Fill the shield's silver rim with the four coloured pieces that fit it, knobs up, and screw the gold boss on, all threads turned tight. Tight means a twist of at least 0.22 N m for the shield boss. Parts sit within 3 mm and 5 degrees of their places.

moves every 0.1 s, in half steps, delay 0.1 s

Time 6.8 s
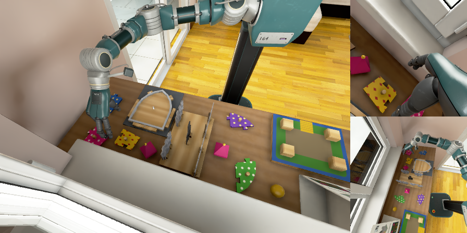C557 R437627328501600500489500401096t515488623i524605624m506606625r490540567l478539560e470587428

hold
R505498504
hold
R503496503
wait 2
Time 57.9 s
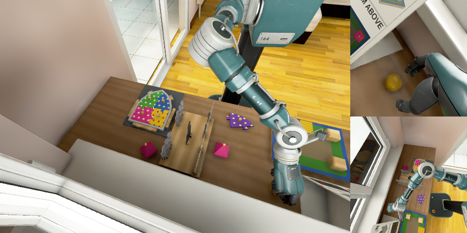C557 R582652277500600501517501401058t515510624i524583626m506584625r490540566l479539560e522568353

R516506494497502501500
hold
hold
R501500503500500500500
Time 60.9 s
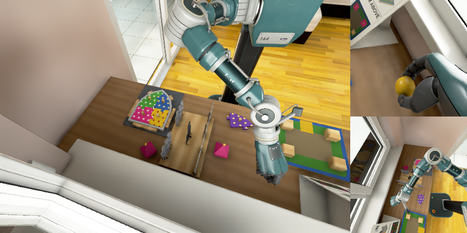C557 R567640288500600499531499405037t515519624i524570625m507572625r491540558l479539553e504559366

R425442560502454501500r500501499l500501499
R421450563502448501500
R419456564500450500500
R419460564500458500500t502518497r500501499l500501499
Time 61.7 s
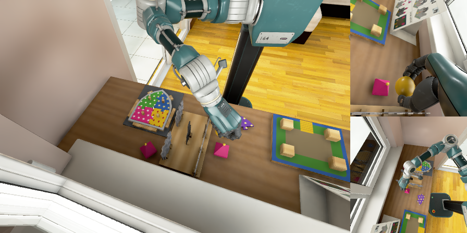C557 R534620315500600499579499438037t515519624i524570625m507571625r490542556l478542551e477566401

R412496570502470501500
R412500570502470501500
R412502570502470501500
R411504572502470501500
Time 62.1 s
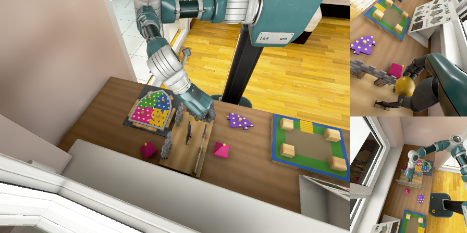C557 R513619331500600499591499459037t515519624i524570625m507571625r490542556l478542551e472573416

R411504572502472501500
R412506570502472501500
R412512570502472501500
R414520569504472502500
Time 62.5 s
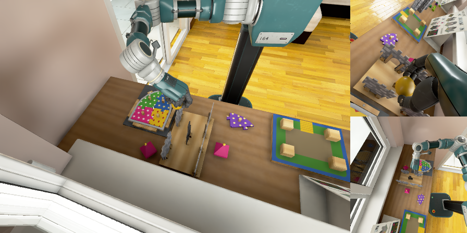C557 R494620345501600499598499479037t515519624i524570625m507571625r490542556l478542551e470578427

R414526569504474502500
R415532567502476501500
R427552559501476503500t503518496r500501500
R441576548501474503500
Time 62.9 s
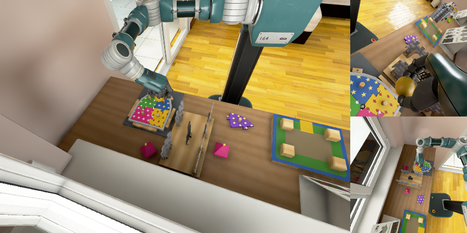C557 R478625357501600499600499495037t515519624i524570625m507571625r490542556l478542551e470581434

R455588537502474501500
R465584528502476501500
R477572522501478503500
R484560517501482503500
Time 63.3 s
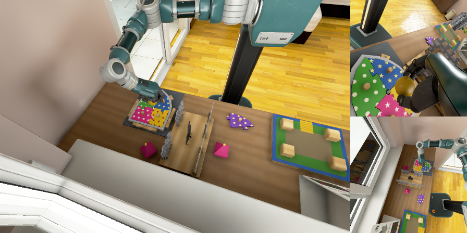C557 R467644366501600500599499515037t516519624i524570626m507571625r490543556l478542551e470582434

R491544509499488502500
R498532505
R501516503
hold
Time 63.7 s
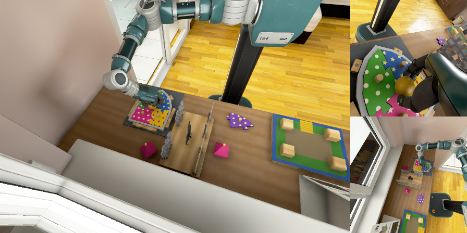C557 R465653368500600500598500522037t516519624i524570626m507571625r490543556l478542551e470582431

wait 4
R502498501
hold
R502498501
R502498501
Rt500518496
hold
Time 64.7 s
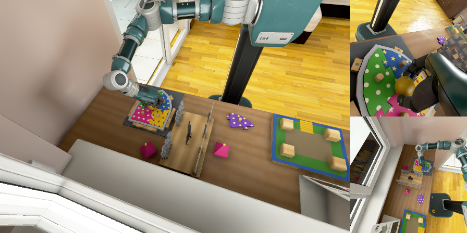C557 R465653367500600500598500522037t516519624i524570626m507571625r490543556l478542551e470582430

R503502503498500499500
R505506504495500498500
R505508504
R503508503
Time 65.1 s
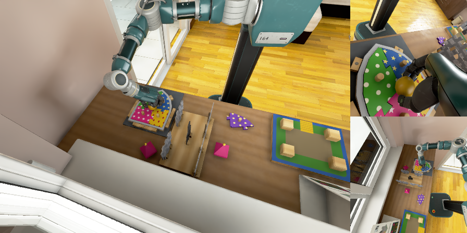C557 R465654368501600498598499522037t515519624i524570626m507571625r490543556l478542551e470582431

R504506502
R504506502
hold
hold
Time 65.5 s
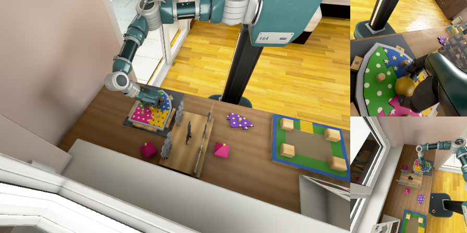C557 R466656368501600498598499522036t515520624i525570626m507571625r490543556l478542551e470583431

R502498501500530500500
R502500501501562498500
R501500503499584497500t503518497i498490498
R501498503499596497500
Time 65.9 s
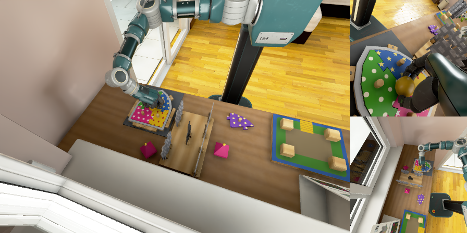C557 R466656368501600498600499501037t514519624i525570626m507571625r490543556l478542551e470583436

R501498503501602498500
R501500503501604498500e521504590
R501500503499604497500
R500498504499602497500
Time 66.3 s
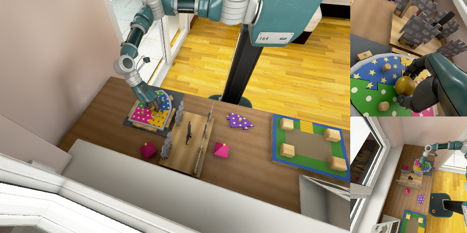C557 R466656367501600499576498435037t515519624i524571626m507571625r490543556l478542551e473583453

R502498505499590497500e521484560
R503498503499576497500
R502498501498568499500
R504498502500562500500
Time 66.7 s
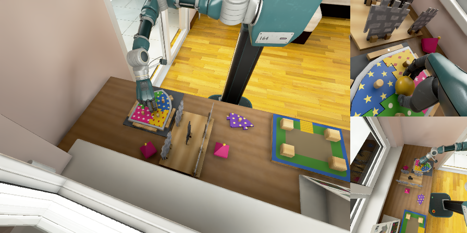C557 R466656368502600498514498401037t515520624i525571626m507572626r490543556l478542551e477580466

R504498502501556498500e504478506
R504498500499542497500
R504496500498522499500
hold
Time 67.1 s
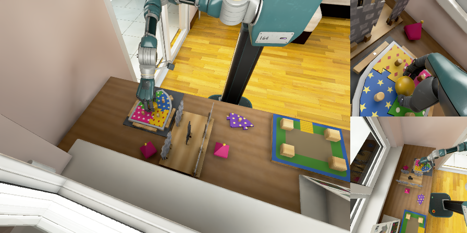C557 R466656368502600497479498402037t515520624i524571626m507572626r490543556l478542551e478575468

hold
R502498501
R502498501502500501500t502509499i499494499m500495499
R504500502505500504500t499500500i500499500m500499500
R504502502t500499500i500501500m500501500
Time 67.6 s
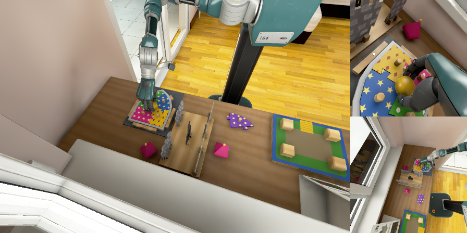C557 R466656368502600498478498402037t515520624i525571626m507572626r490543556l478542551e479575468

R504504502t500499500i500502500m500502500
R494504495t500498500i500502500m500502500
R474502480t500497500i500503500m500503500
R482500472t500492499i500510499m500508499r500498503l500499503
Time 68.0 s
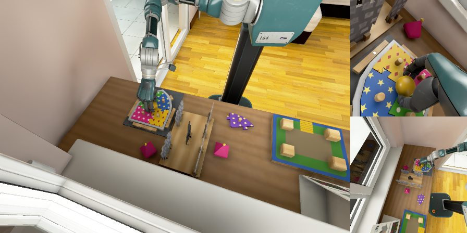C557 R465657368500600500478500402042t515517625i525573626m507574626r490543556l478542551e478575467

R519498478t500493499i499509499r500497504
R543498478r500498506l501498506
R544498465
R522498451500500500500t503504500r500500503l500500503
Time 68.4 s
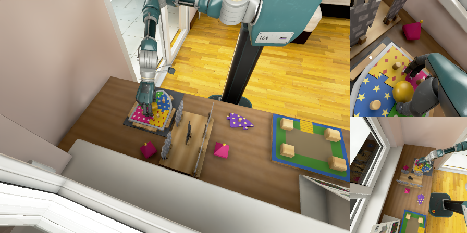C557 R466657363500600500478500402063t513504624i524582625m507582625r490540560l478540554e476576463

R495498447t502507500r500500502l500500502
R469498462t499509500i500499500r500500502l500500502e489516471
R452498485t495509500r500500502
R450498513t491507500r500500502
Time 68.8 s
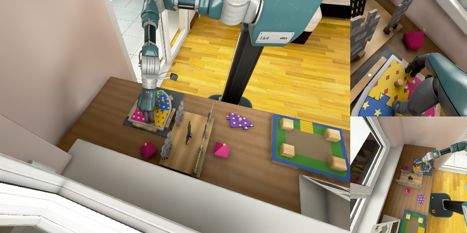C557 R467657354500600500478500402061t523506624i524583625m507582625r490540564l478540558e473579455

R460500539l501500501
R484502554t489495500
R514502557t492488501
R540502542t497485501
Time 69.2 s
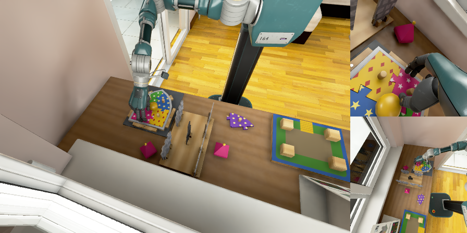C557 R458656358500600500478500403044t513523623i524582625m507582625r490540566l479539559e475578459

R556500516t503486501
R554500487t507491501
R541500462t510497501
R518500451t510503501
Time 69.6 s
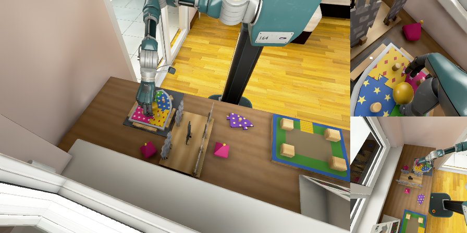C557 R466656363500600500478500403065t506502623i524582625m507582625r490540566l479539559e476576463

R489500451t508508501
R465500465t502511501
R448500488t496513501
R451500517t494511500
